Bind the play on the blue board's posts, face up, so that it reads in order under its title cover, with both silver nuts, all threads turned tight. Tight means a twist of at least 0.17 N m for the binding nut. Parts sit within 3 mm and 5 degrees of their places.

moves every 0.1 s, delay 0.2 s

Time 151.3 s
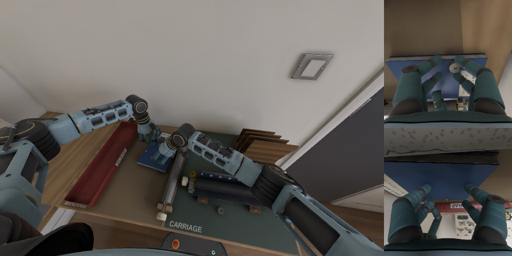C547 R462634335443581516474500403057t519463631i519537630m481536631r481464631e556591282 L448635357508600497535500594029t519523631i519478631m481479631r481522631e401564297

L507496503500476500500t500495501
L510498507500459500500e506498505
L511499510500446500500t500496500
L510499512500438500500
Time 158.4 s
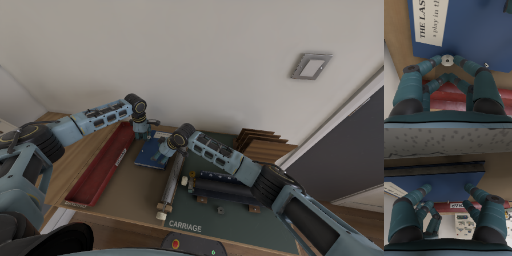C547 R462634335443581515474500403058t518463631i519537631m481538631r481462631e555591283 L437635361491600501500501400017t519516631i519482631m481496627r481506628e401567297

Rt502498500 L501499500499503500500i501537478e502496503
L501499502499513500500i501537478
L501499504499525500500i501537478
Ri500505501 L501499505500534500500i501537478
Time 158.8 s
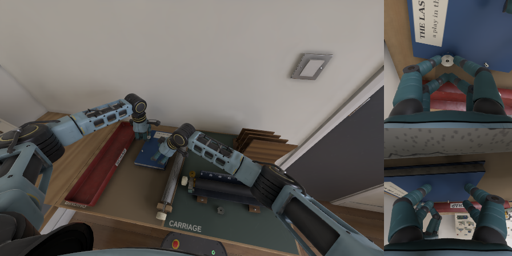C547 R462634335443581515474500403058t518462631i519537631m481538631r481462631e555591283 L437635361491600501498501400017t518516631i519482631m481496627r481506628e401567298

L502499505500537500500i501537478
L503499505500538500500i501537478
L503499505500538500500i501537478
L504499504499538500500i501537478
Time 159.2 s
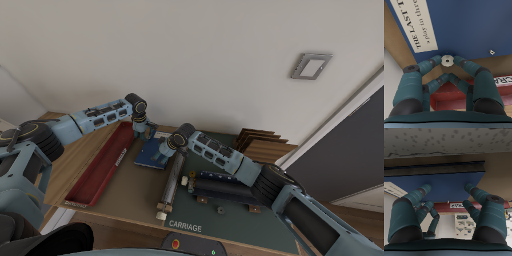C547 R462634335443581515475500403059t519462631i519537631m481538631r481462631e555591283 L438635363492600504460500408017t518516631i519482631m481496627r481506628e401566298

Rt502498500 L505499504499538500500i501537478
Ri500506500 L505499504499538500500i501537478e501497501
R501511499t502497500 L505499503500536500500i501537478e500496501
L504499502500525500500i501537478
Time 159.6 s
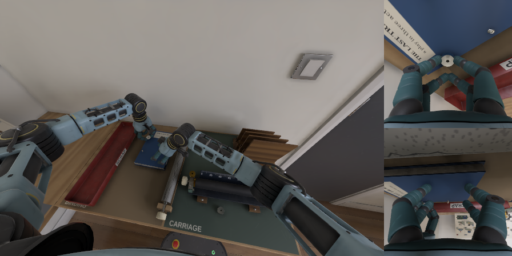C547 R462634335443581515475500403059t519463631i519537631m481538631r481462631e555591283 L439635365494600507423500436017t518516631i519482631m481496627r481506628e402566298

Ri500506501 L503499501500513500500i501537478
Li501537478
Rt501497501 Li501537478
hold
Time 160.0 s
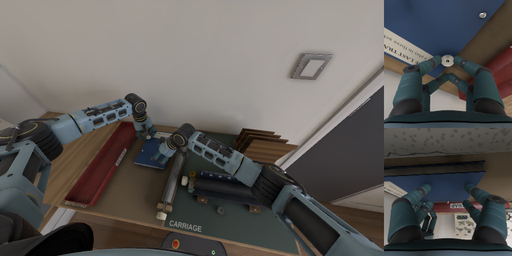C547 R462634335443581515475500403059t519462631i519537631m481538631r481462631e556591283 L440635366496600508408500460017t518516631i519483631m481496627r481506628e402565298

L501499500500502500500
Ri500507501 L503499500500512501500
L505499501500525501500
L506499501499534500500
L507499500499537500500
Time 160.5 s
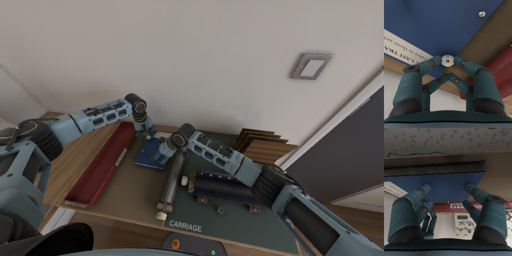C547 R462634335443581516474500403059t519462631i519537631m481538631r481462631e556591283 L440635366497600509407500464017t518516631i519483631m481496627r481506628e401565298

L507500500499538500500
Ri500508502 L507499499500536500500
Rt501496501 L505499499500525500500
hold
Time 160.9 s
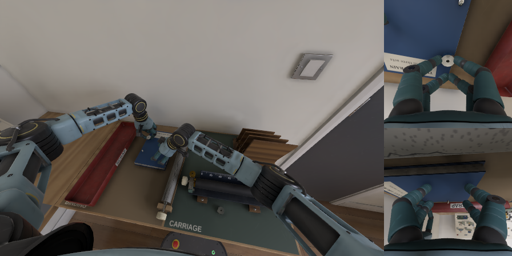C547 R462634335443581516474500403059t519462631i519537631m481538631r481462631e556591282 L442635366500600509400500505017t518516631i519483631m481496627r481506628e402565298

hold
hold
hold
L503499499500512500500
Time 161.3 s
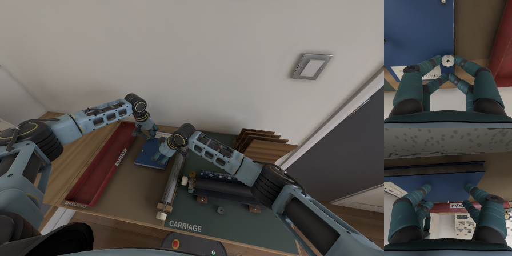C547 R462634335443581515474500403059t519463631i519537632m481538631r481462631e556591283 L443635366502600509404500527017t518517631i519483631m481496627r481506628e402565298

Ri500509500 L505499498500525500500e501497502
Rt502495500 L506500497499534501500e501496501
L506500496499536501500
L505499496499537500500
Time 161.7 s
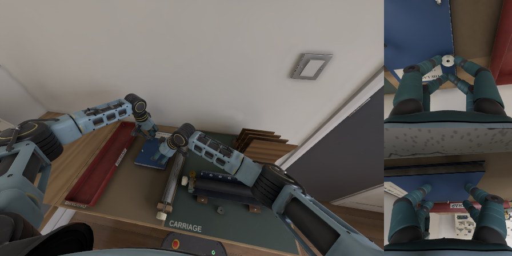C547 R462634335443581515474500403059t518463631i519537632m481538631r481462631e556591283 L444635366503600509408500538017t518517631i519483631m481496627r481506628e401565298

L505499495500537500500
L504499495500537500500
L504499495500535500500
Rt501494500i500509500 L503499496500524500500
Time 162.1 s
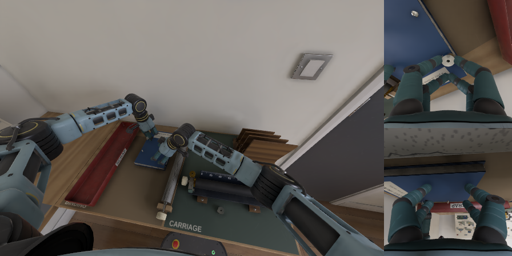C547 R462634335443581515474500403059t519463631i519538631m481538631r481462631e556591282 L445635364506600506433500574017t518517631i519483631m481496627r481506628e402564298

L502499497500512500500
hold
hold
Rt501494501i500510501
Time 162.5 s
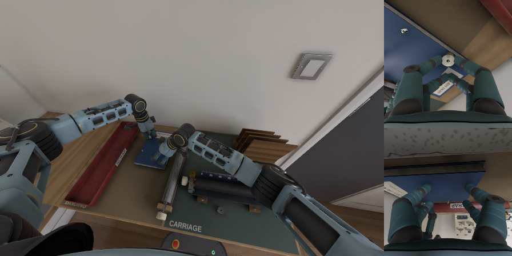C547 R462634335443581515474500403059t519462631i519538631m481538631r481462631e556591282 L446635363508600504460499592017t518517631i519483631m481496627r481506628e402565298

L501499499500502501500
L502499497500513501500
L502499495499525500500
L502499494499534500500
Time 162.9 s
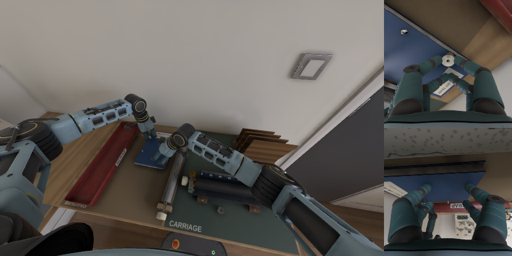C547 R462634335443581516474500403059t519463631i519538631m481538631r481462631e556591282 L446635363507600504462499593017t518517631i519483631m481496627r481506628e401565298

Rt501493500 L501499493499537500500e501497502
L501499493500537501500
L500499494500535500500
L500499495500525500500
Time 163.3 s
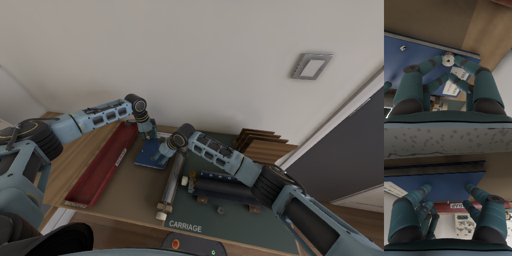C547 R462634335443581515474500403059t519463631i519538631m481538631r481462631e556591282 L446635361508600500501500600017t518517631i519483631m481496627r481506628e402565298

Ri500511501
hold
Rt501494501
hold
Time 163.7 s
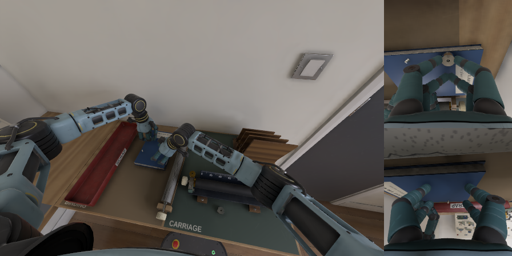C547 R462633335443581515474500403060t519462631i519538631m481538631r481462631e556591282 L446635360508600498528499596017t518517631i519483631m481496627r481506628e401564298

Lt500481492i501528485m500517489r500482489
Lt500493498i500510496m500506497r500494497
Lt500501500i500499500m500499500r500501500
Lt500503500i500497500m500497500r500503500
Ri500511500 Lt500504500i500495500m500495500r500505500
Rt501495500 Lt500506500i500493500m500487502r500511502
Li500496500m500486503r500512503
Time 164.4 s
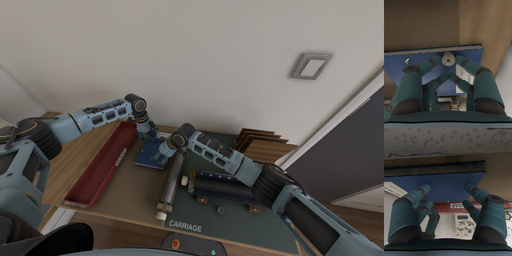C547 R462633335443581515474500403060t519461631i519538631m481538631r481462631e556591283 L446635360508600498528499596022t519520632i519481631m481494628r481508628e401564298

Lt500501500m500488503r500511503
Lm500492502
Rt501496500
Lr500502500
